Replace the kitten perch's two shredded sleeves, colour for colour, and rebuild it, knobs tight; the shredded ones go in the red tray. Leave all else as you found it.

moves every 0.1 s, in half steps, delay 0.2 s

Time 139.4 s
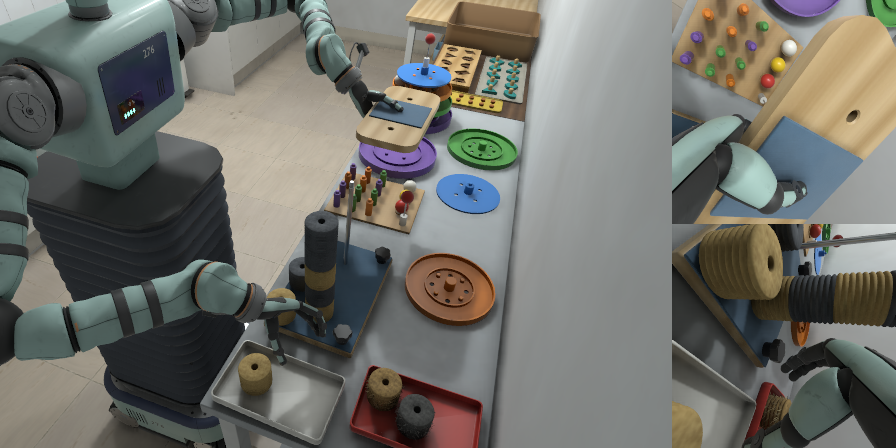C542 R486679366546576455570500572072t513497605i518581605m504582605e385628333 L538626478588500453500400500015t512474604i518447606m503446605e478589564

R401498501500482502500
R422498503500486502500
R446500501500490500500
R474498500500494500500
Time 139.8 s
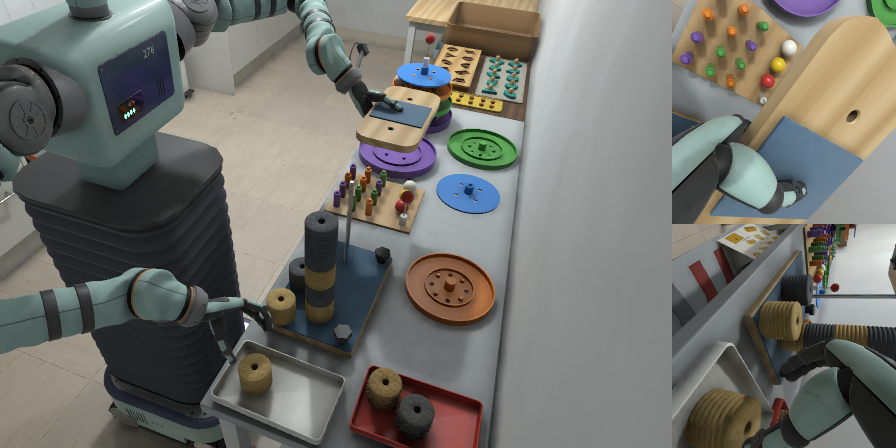C542 R466679367552576461560500580072t513497605i518581605m504582605e372619330 L538626478588500453500400500015t512474604i518447606m503446605e478589564

R492498501
hold
R498498500
R498498498
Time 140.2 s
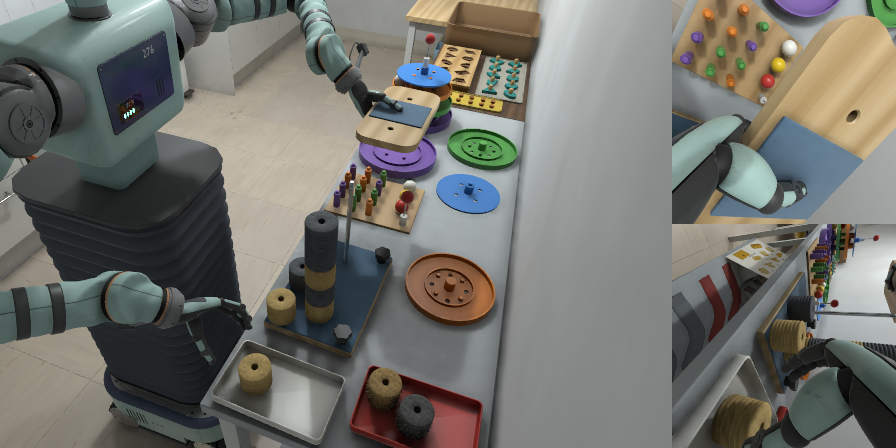C542 R459679367553577464556500583072t513497605i518581605m504582605e367615329 L538626478588500453500400500015t512474604i518447606m503446605e478589564

R507508493
R518520485
R526526480
R530528480
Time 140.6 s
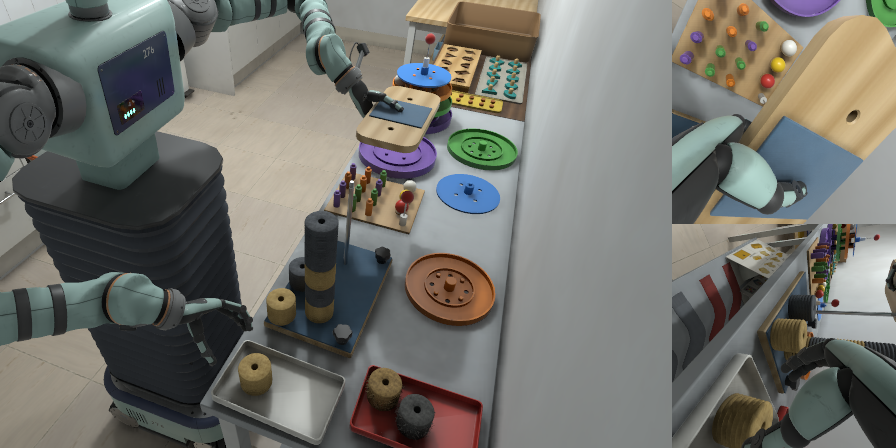C542 R460681366553577464556500583072t513497605i518581605m504582605e367615329 L538626478588500453500400500015t512474604i518447606m503446605e478589564

R530526480
R526524482t500502500i500498500m500497500
R522520485t500508500i500492500m500492500
R514516488t500512500i500489500m500488500
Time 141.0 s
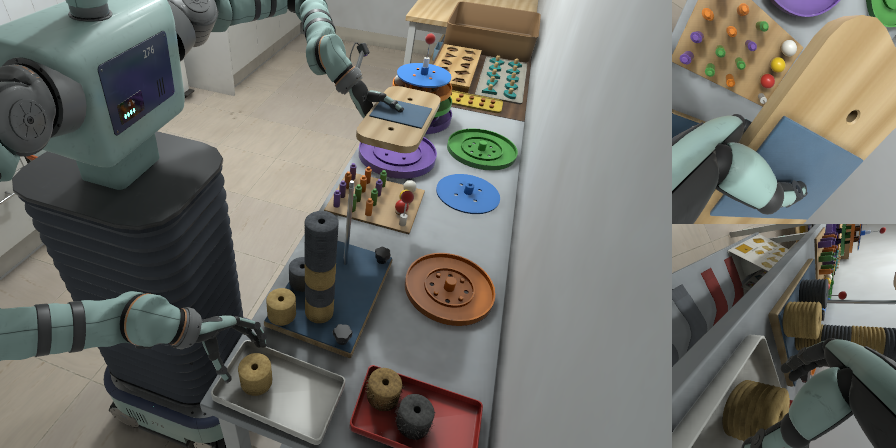C542 R468688361553577464556500583072t513497605i518581605m504582605e374620330 L539626478588500453500400500015t512474604i518447606m503446605e478589564

R507506495t500511500i500489500m500488500
Rt500501500i500501500m499500500
Rt500505500i500499500m500501500
Rt500512500i500494500m500498500
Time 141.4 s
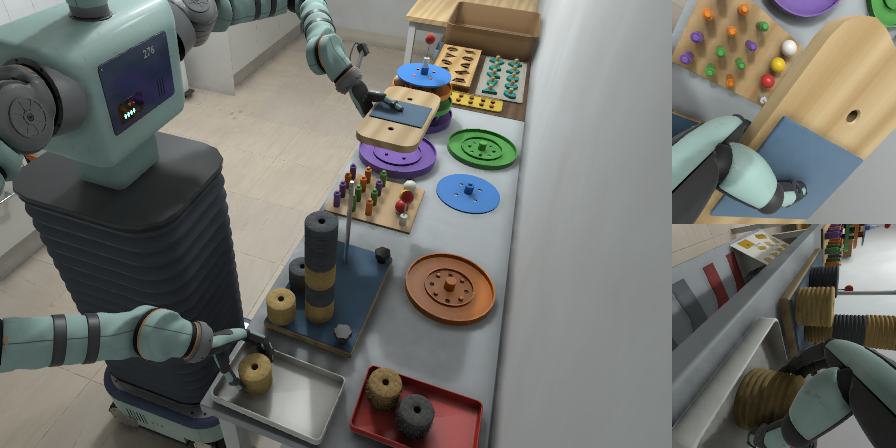C542 R471691359553577464556500583053t513506605i518572606m504571605e377621330 L538626478588500453500400500015t512474604i518447606m503446605e478589564

R498498500t501518498i500489499m500494499
Rt501515499
R498484500t501517498i500487499m500492499
R498462500t501517498i500487499m500491499
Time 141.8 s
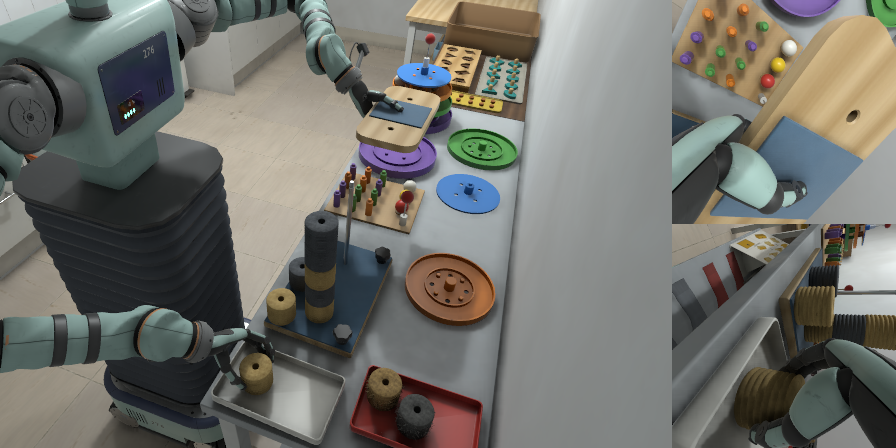C542 R471691359553577464556500583050t513509605i518572605m503572605e377621330 L538626478588500453500400500015t512474604i518447606m503446605e478589564

R499442506m500492499
R500430516t501518497i499488499
R507426533
R514428559
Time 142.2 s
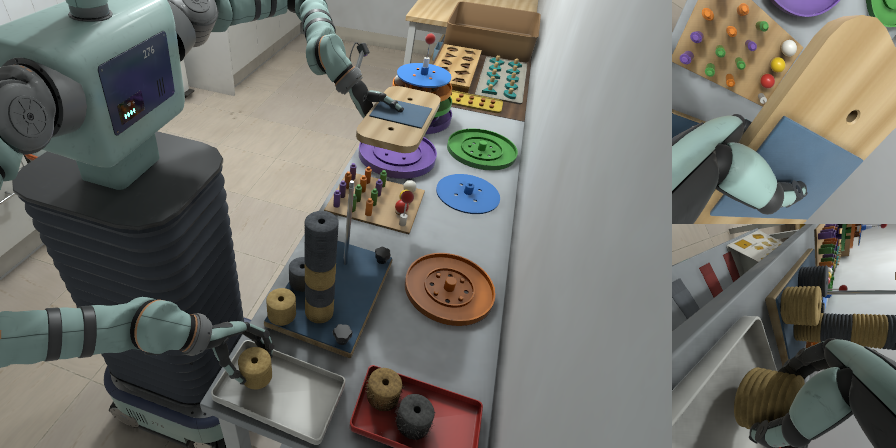C542 R471684360553577464556500583048t513509605i518570605m503570605e377616328 L538626478588500453500400500015t512474604i518447606m503446605e478589564

R518430574
R519432578
R517434580
R517434580
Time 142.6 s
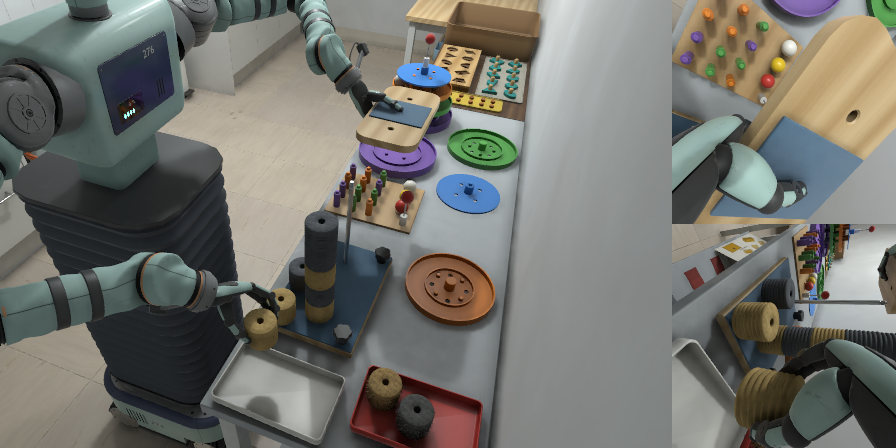C542 R474667373553577464556500583048t513509604i517570605m503570605e384614327 L538626478588500453500400500015t512474604i518447606m503446605e478589564

R519432580
R519432580
R517434578
R517434578
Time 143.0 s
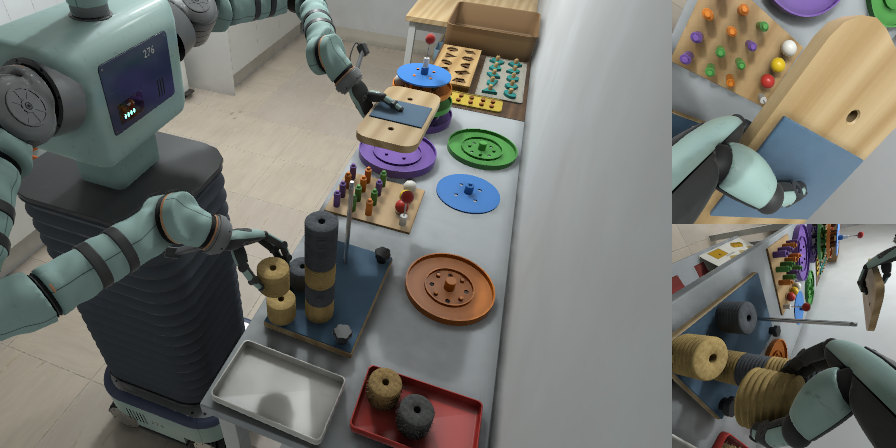C542 R479653391553577464556500583048t513509604i517570605m503570605e400619331 L538626478588500453500400500015t512474604i518447606m503446605e478589564

R519432580
R523434578
R534438574
R548442568
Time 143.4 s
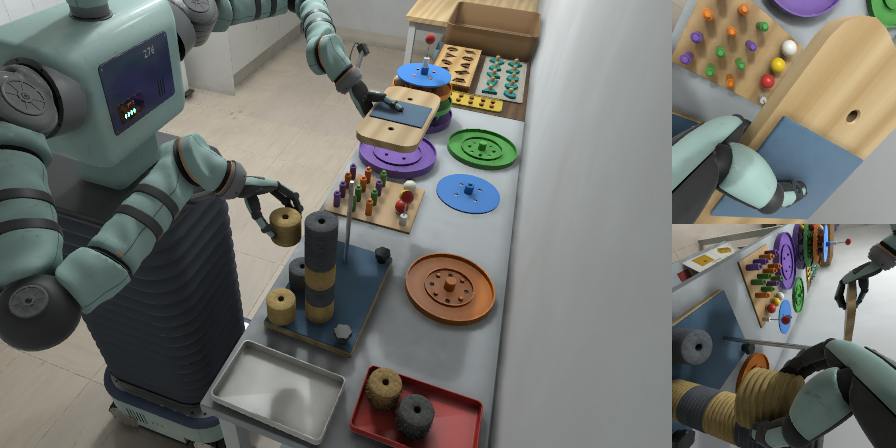C542 R483639409553577464556500583048t513509604i517570605m503570605e422619341 L538626478588500453500400500015t512474604i518447606m503446605e478589564

R563450560
R576460552
R578468542
R575474532
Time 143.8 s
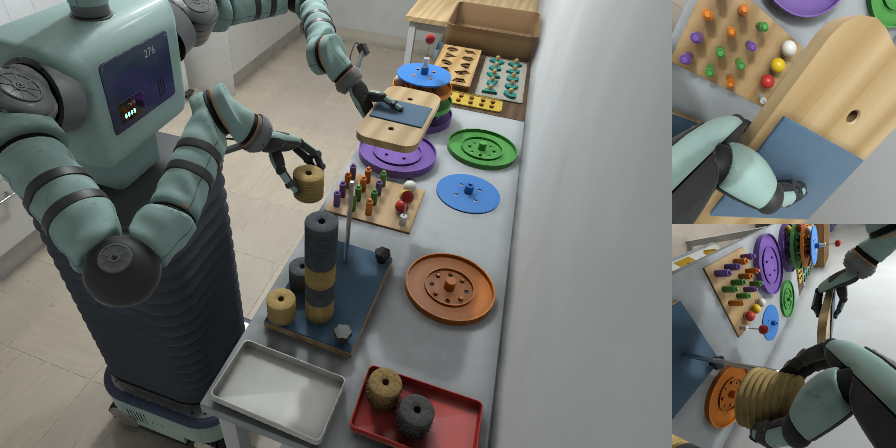C542 R493629422553577464556501583048t513509604i517570605m503570605e438614351 L539626478588500453500400500015t512474604i518447606m503446605e478589564

R560484522
R536498513
R515506504
R504504497
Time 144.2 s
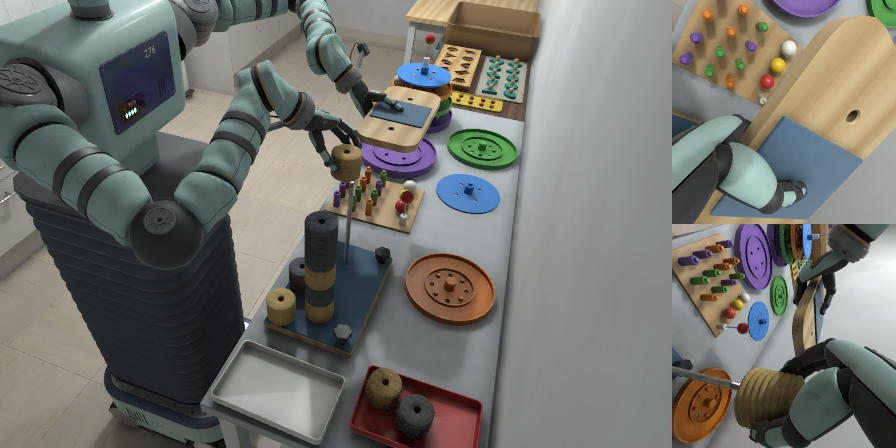C542 R511624431553577464556501583048t513509604i517570605m503570605e448610363 L539626478588500453500400500015t512474604i518447606m503446605e478589564

R497500496
Rt500518498
hold
R496502499
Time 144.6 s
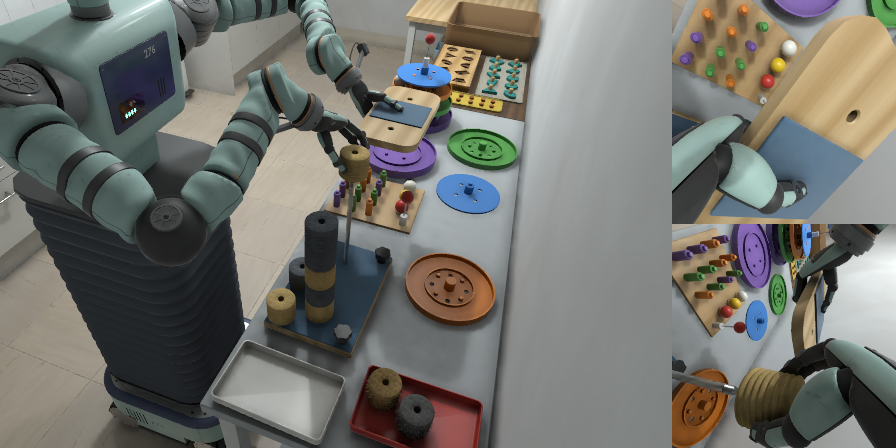C542 R512625431553577464556500583048t513509604i517570605m503570605e448610363 L538626478588500453500400500015t512474604i518447606m503446605e478589564

R496512499
R495518497
R495516497
R496512499
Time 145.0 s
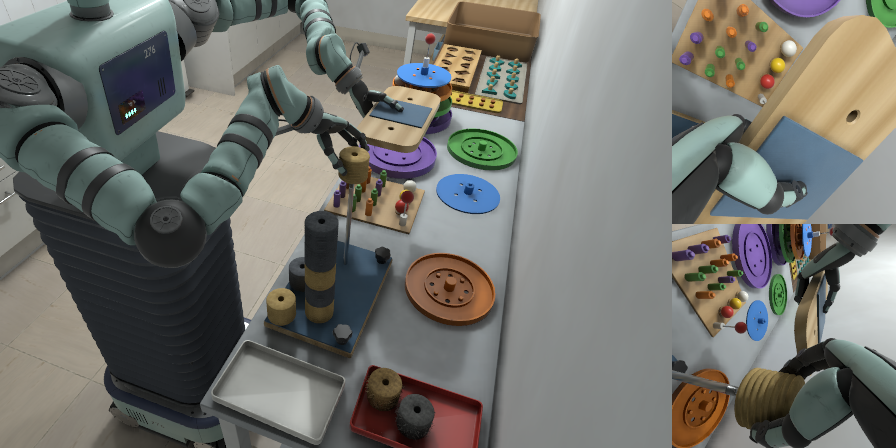C542 R512627431553577464556500583048t513509605i517570605m503570605e448611363 L539626478588500453500400500015t512474604i518447606m503446605e478589564

R496512501
R496508499
R496502499
Lt501487496i499511496m501507497
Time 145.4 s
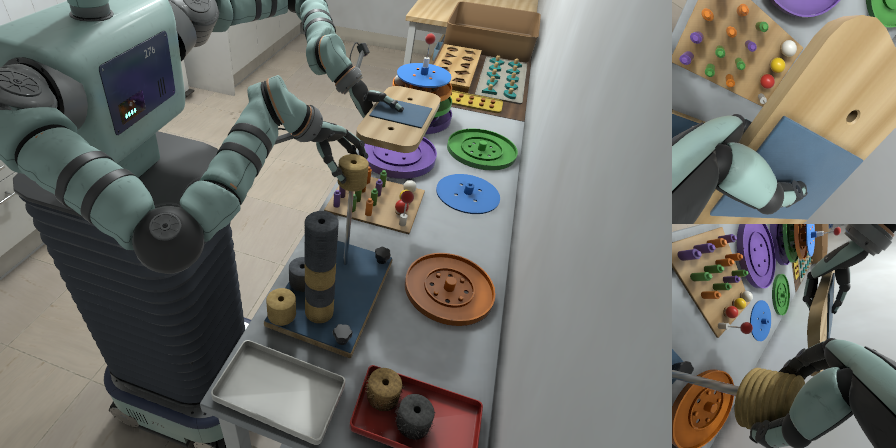C542 R512631431553577464556500583048t513509605i517570605m503570605e446614363 L539626478588500453500400500015t512474604i518447606m503446605e478589564

hold
hold
R498518498
R498544498
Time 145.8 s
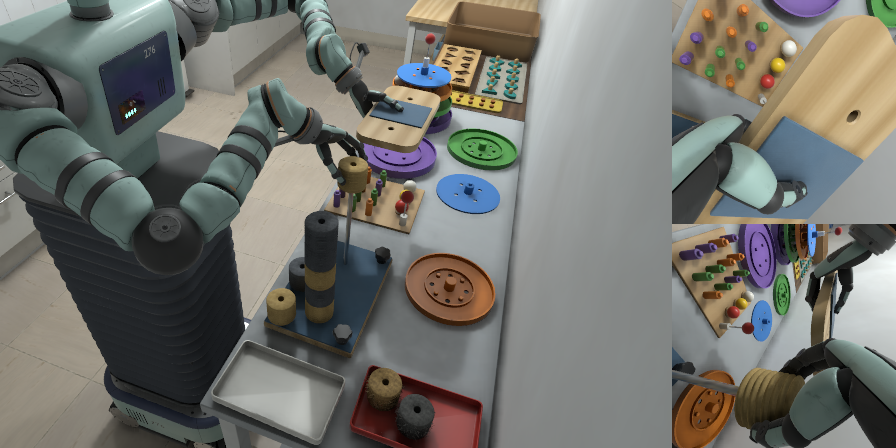C542 R512632431553577464556500583048t513509605i517570605m503570605e446614363 L539626478588500453500400500015t512474604i518447605m504447605e478589564

R498566498
R498580498
R498586498
R498590498
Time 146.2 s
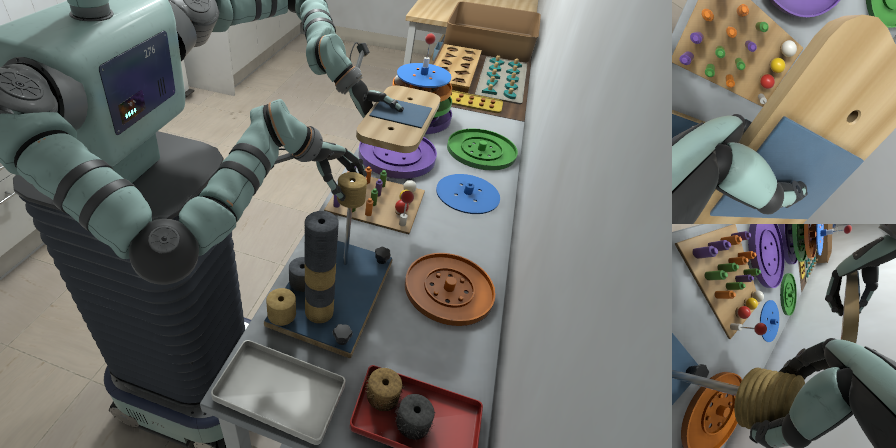C542 R512646431553577464556500583048t513509605i517570605m503570605e443622363 L538626478588500453500400500015t512474604i518447605m504447605e478589564

R498590498
R498590498
R498590498
R496588499
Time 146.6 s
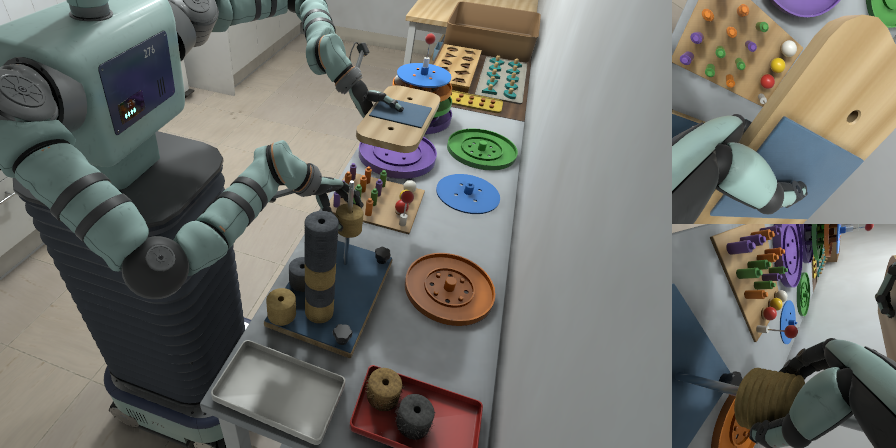C542 R512666431553577464556500583048t513509605i517570605m503570605e437632365 L538626478588500453500400500015t512474604i518447605m504447605e478589564

R496576499
R498562498
R498542498
R496528499
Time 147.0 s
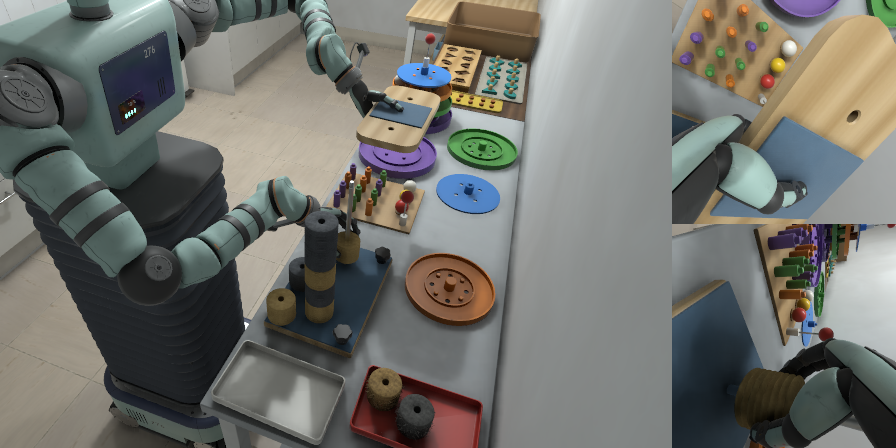C542 R512682431553577464556500583048t513509605i517570605m503570605e433638368 L539626478588500453500400500015t512474604i518447605m504447605e478589564

R498512498
hold
R498500498
hold
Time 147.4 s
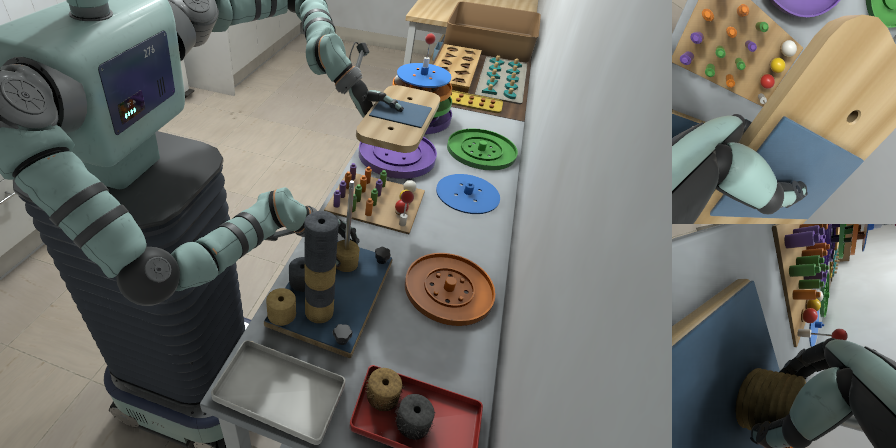C542 R512688431553576464556500583048t512509605i517570605m503570605e432641370 L538626478588500453500400500015t512474604i518447605m504447605e478589564

Rt501514498i501492499m501495499
R498500498500498500500t500505500i500497500m500498500
Rt500499500i500501500m500501500
Rt500499500i500502500
R498498498t500499500i500502500m500502500
R498496498500502500500t501499500i500502500m500502500
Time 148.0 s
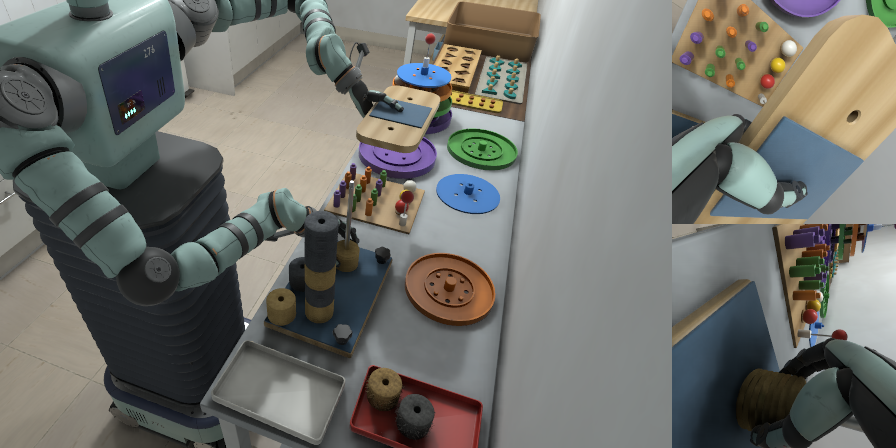C542 R512688431554576464555500583051t511507604i517571605m503570605e432641370 L538626478588500453500400500015t512474604i518447605m504447605e478589564

R494492501t501495500i500505500m500506500
R481480511t501489500i500510500m500510500e502496498
R465464521t501491500i501508500m501508500
R449452525t501495500
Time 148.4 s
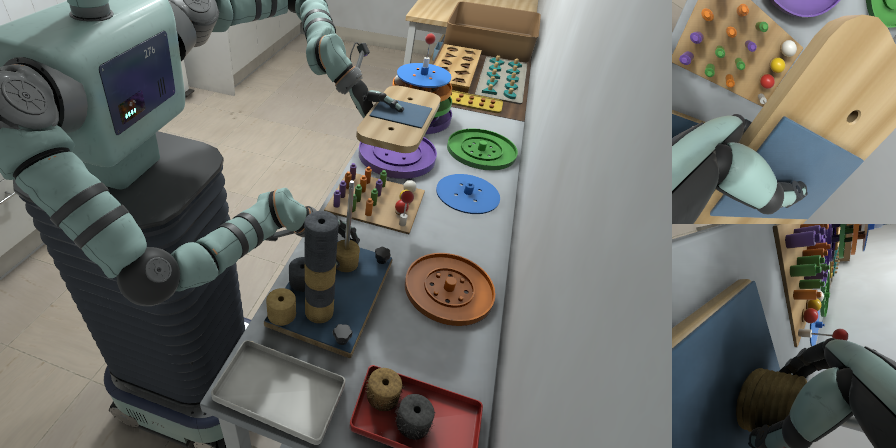C542 R512688431553576464556500583056t512505604i517574605m503574605e432641370 L539626478588500453500400500015t512474604i518447605m504447605e478589564

R437448523t501500500
R423460496
R411478470
R409490452
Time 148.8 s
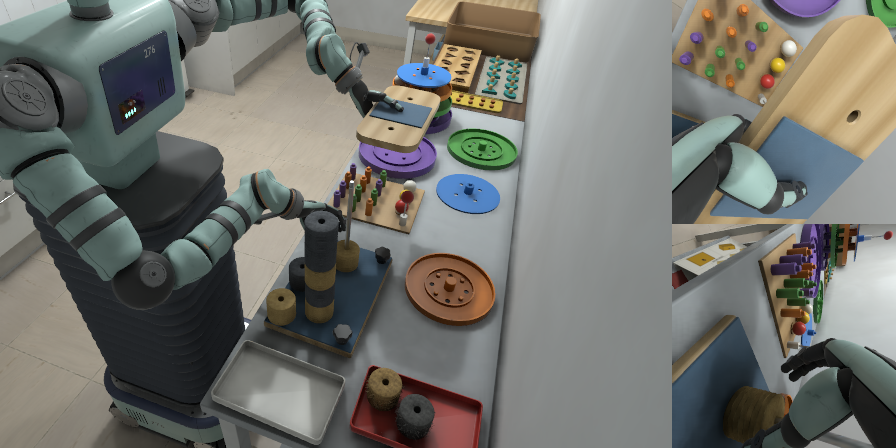C542 R500678436554576464556500583072t513497604i518582605m504581605e426643367 L539626478588500453500400500015t512474604i518447605m504447605e478589564

R412494449e436500442
R432496459
R454498472
R476498485
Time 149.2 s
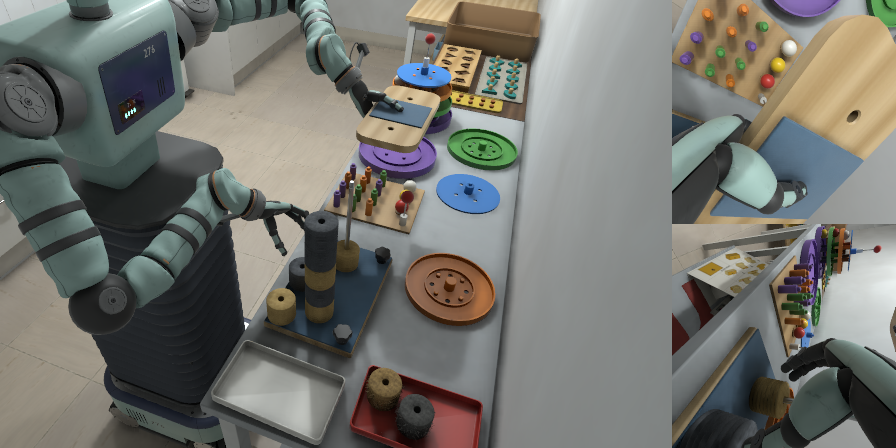C542 R481676426554576464556499583072t513497605i518582605m504581605e413644355 L538626478588500453500400500015t512474604i518447605m504447605e478589564

hold
hold
hold
R509508493
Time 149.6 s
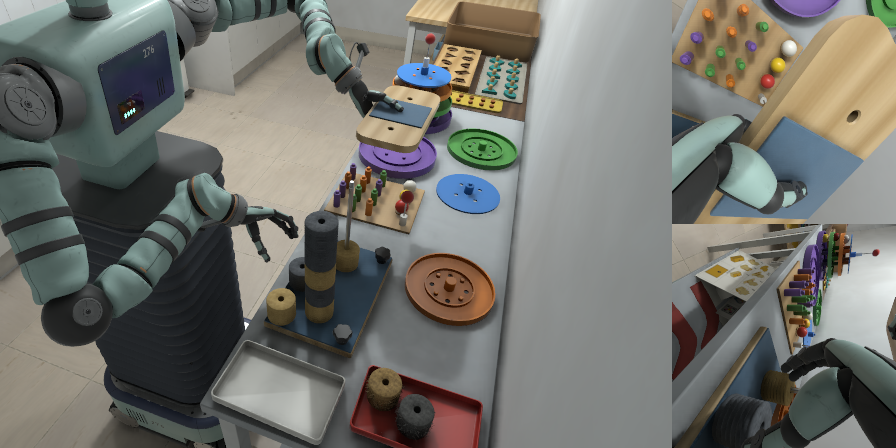C542 R477676424553576464556500583072t513497605i518582605m504581605e411644353 L539626478588500453500400500015t512474604i518447605m504447605e478589564

R520520485
R526526480
R527528478
R527528478
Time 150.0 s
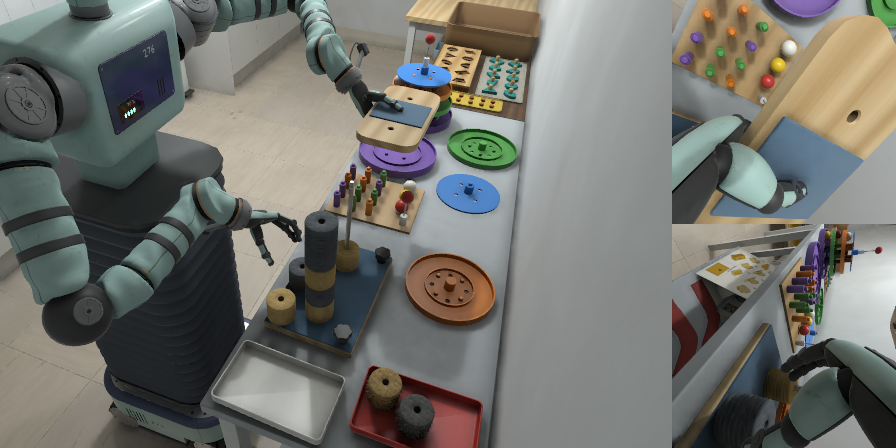C542 R480679422553577464556500583072t513497605i518582605m504581605e411643353 L538626478588500453500400500015t512474604i518447605m504447605e478589564

R526526480t500503500i500497500m500497500
R522520483t500508500i500492500m500492500
R516514486t500512500i500488500m500488500
R507508491t500511500i500488500m500488500
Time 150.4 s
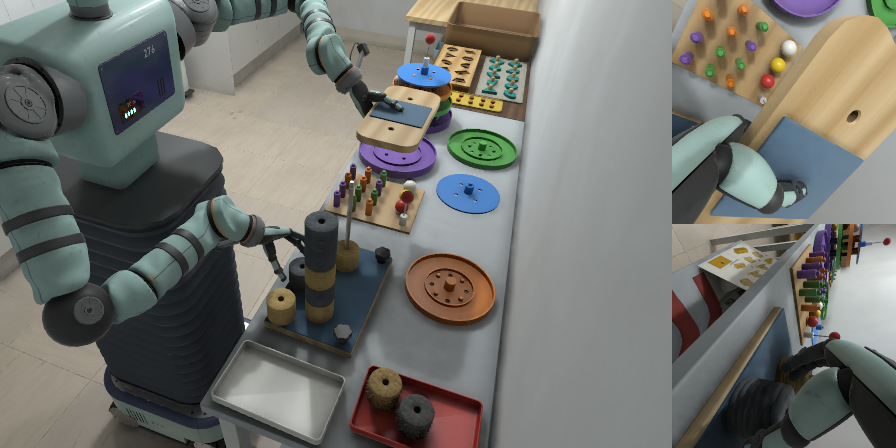C542 R487685418553577464556500583069t513499605i518580605m504580605e413642352 L539626478588500453500400500015t512474604i518447605m504447605e478589564

Rt500501500i500499500m500499500
Rt500506500i500498500m500501500
Rt501513500i500494500m500499500
Rt501518498i500490499m500495499
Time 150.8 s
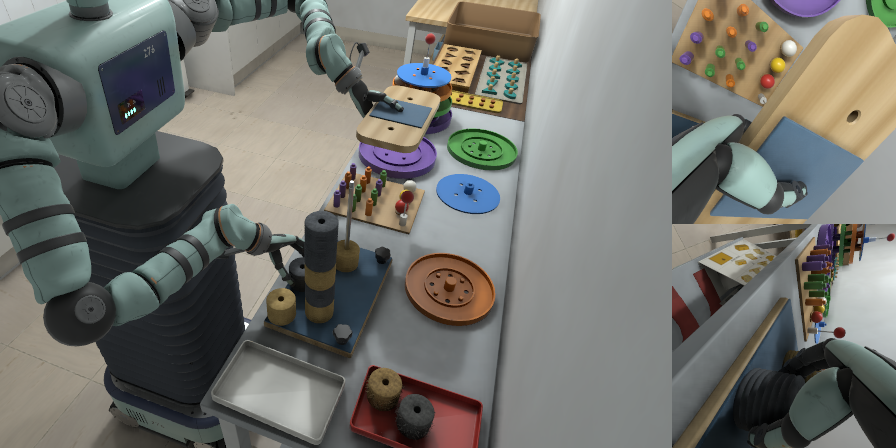C542 R489687416553576464556500583054t513505605i518572605m504572605e413642352 L538626478588500453500400500015t512474604i518447605m504447605e478589564

hold
Rt501517498i500487499m500492499
R498498500i499486499m500491499
Rm500492499
R498498500t502517498
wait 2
R498476498
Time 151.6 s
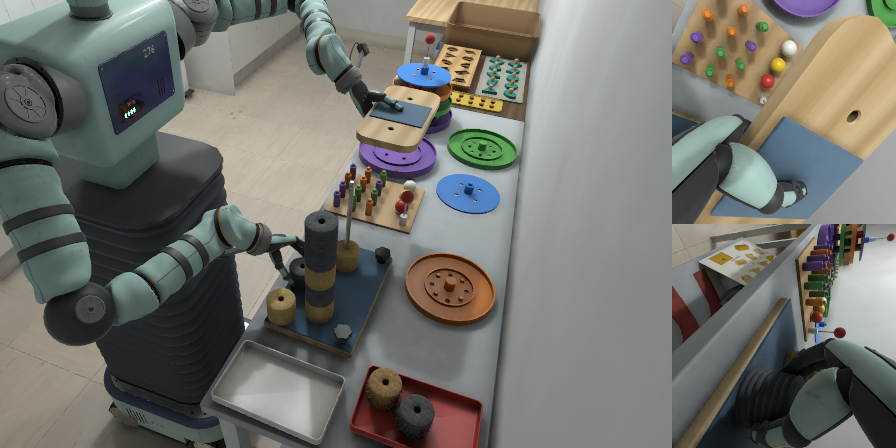C542 R489687416553577464556500583048t512509605i517570605m503570605e413642352 L538626478588500453500400500015t512474604i518447605m504447605e478589564

R498452500
R500436502e520474485
R502424502
R509414505
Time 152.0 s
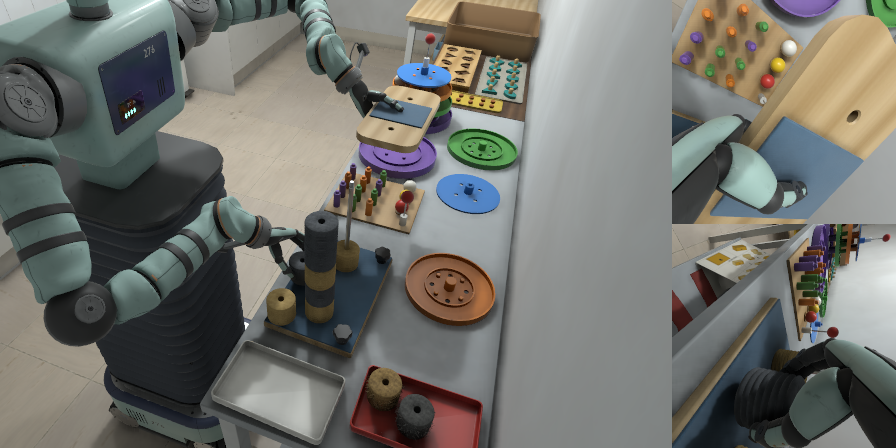C542 R489681416553577464556500583048t514509605i517570605m503570605e414640351 L539626478588500453500400500015t512474604i518447605m504447605e478589564

R516408510
R518404514 Lt502486496
R518402514t500518498i500489499m500494499
R518402514e553448505
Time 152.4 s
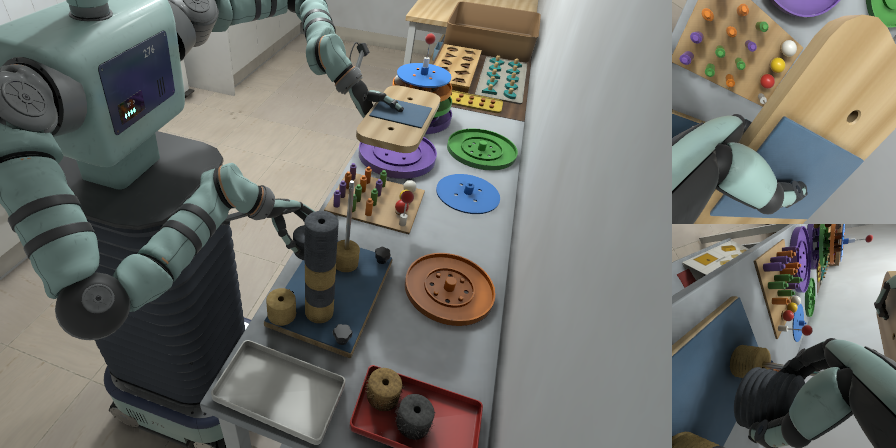C542 R492660418553577464556500583048t514509605i517569605m503570605e424631350 L538626478588500453500400500015t513474604i518447605m504447605e478589564

R520402511
R520402511
R520402513
R527412519
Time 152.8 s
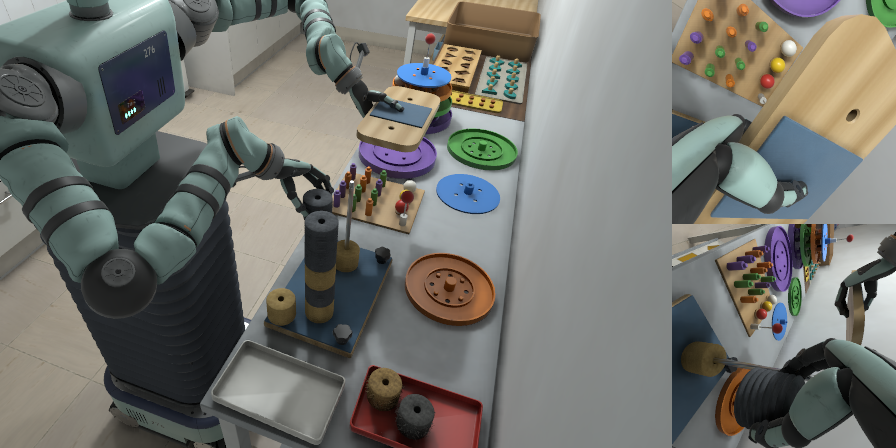C542 R497639421553577464556500583048t513509605i518570605m503570605e435619351 L539626478588500453500400500015t513474604i518447605m504447605e478589564

R536426523
R549452532
R555480535
R540500527
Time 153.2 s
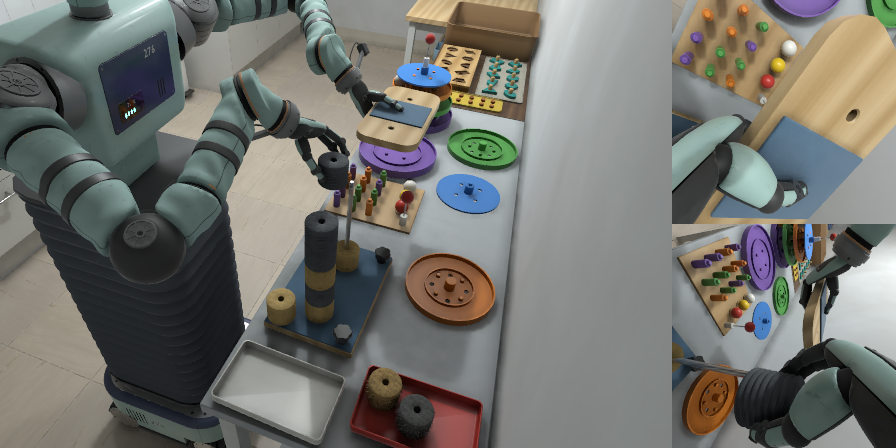C542 R506624427553577464556500583048t513509605i518570605m503570605e445609358 L538626478588500453500400500015t513474604i518447605m504447605e478589564

R520512513
R506510503
hold
Rt499518497
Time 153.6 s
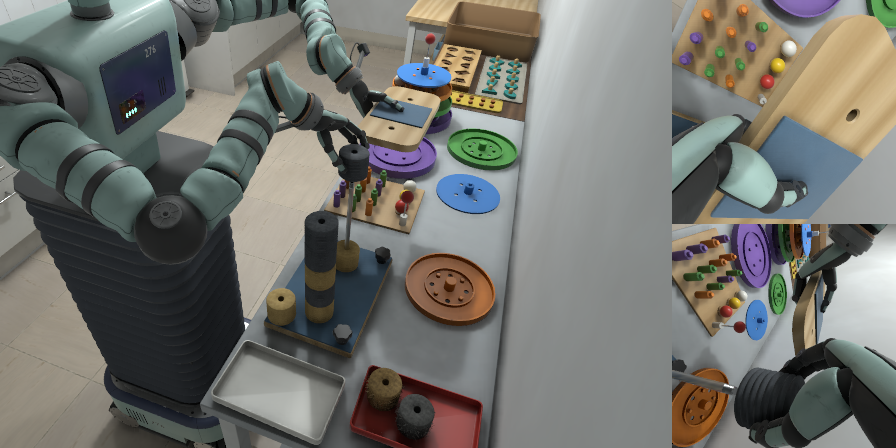C542 R512625431553577464556500583048t513509605i518570605m503570605e448609363 L539626478588500453500400500015t513474604i518447605m504447605e478589564

hold
hold
R496506499
R494516497
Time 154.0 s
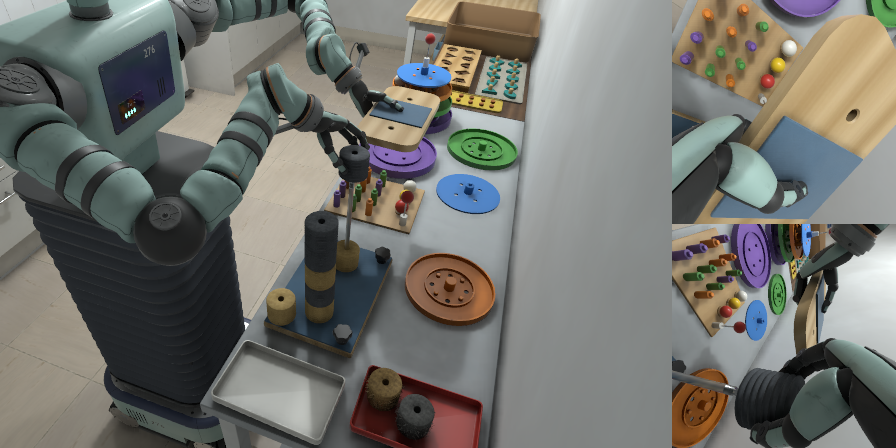C542 R512625431553577464556500583048t512509604i518570605m503570605e448609363 L539626478588500453500400500015t513474604i518447605m504447605e478589564

R494518497
R496514499
R496512501
R496510499
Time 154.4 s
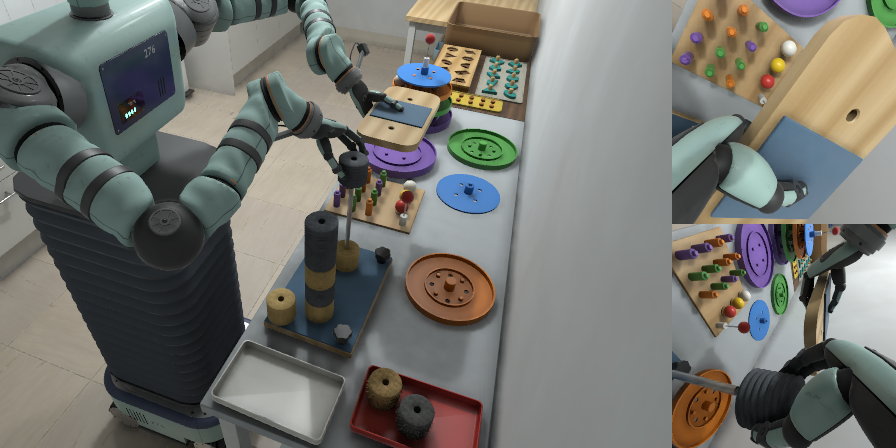C542 R512629431553576464556500583048t512509604i518570605m503570605e447612362 L539626478588500453500400500015t513474604i518447605m504447605e478589564

R496504499
Rt502518498
hold
hold
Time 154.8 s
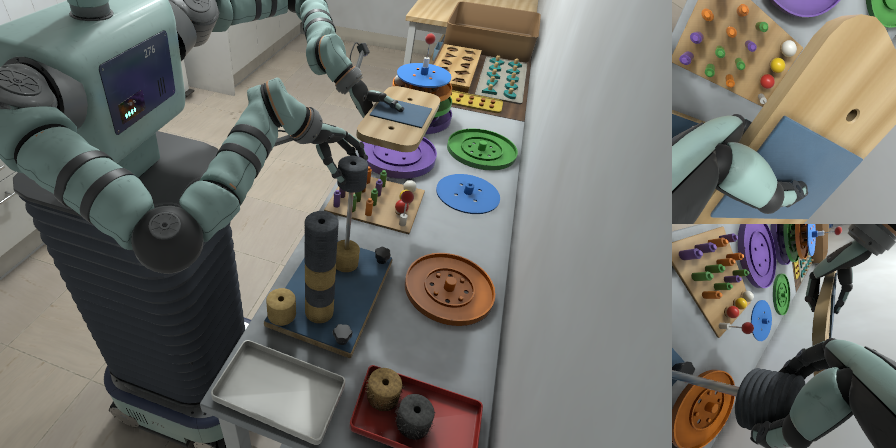C542 R512631431553576464556500583048t512509604i518570605m503570605e446613362 L539626478588500453500400500015t513474604i518447605m504447605e478589564

R498496498
R498500498
R496518499
R496540499
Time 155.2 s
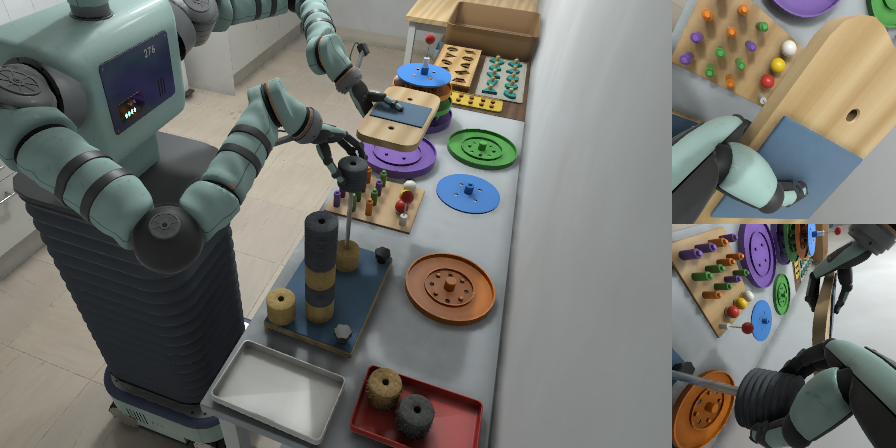C542 R512632431553576464556500583048t513509604i518570605m503570605e446613362 L539626478588500453500400500015t513474604i518447605m504447605e478589564

R496560499
R496576499
R496584501
R496586501
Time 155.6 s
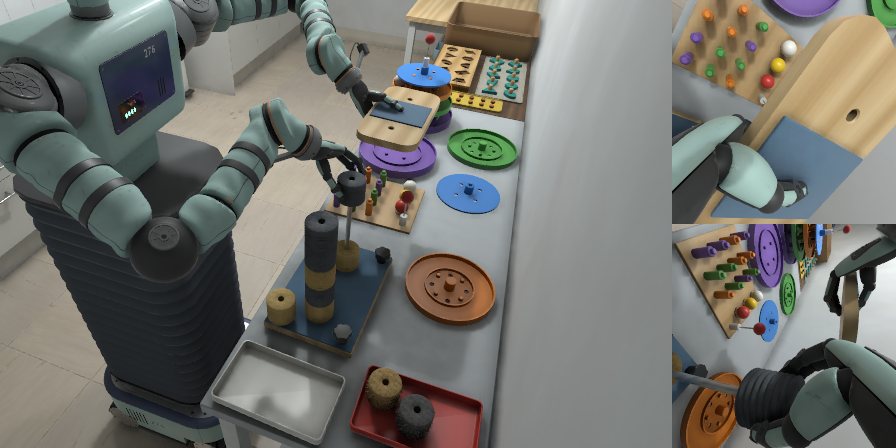C542 R512642431553577464556500583048t513509604i518570605m503570605e444619363 L539626478588500453500400500015t513474604i518447605m504447605e478589564

R496586499
R496584499
R496570499
R496556499
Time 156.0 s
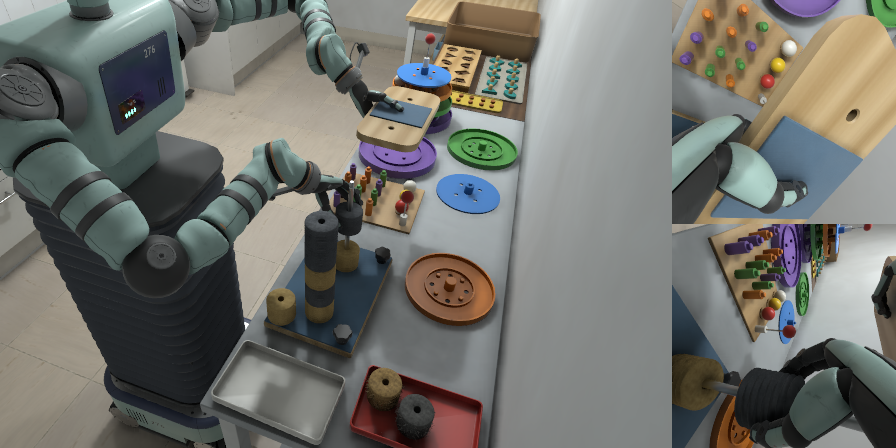C542 R512665431553577464556500583048t513509604i518570605m503570605e438631365 L539626478588500453500400500015t513474604i518447605m504447605e478589564

R496540499 Lt500486495i500510497m499507497
R496526499
R496512501
hold
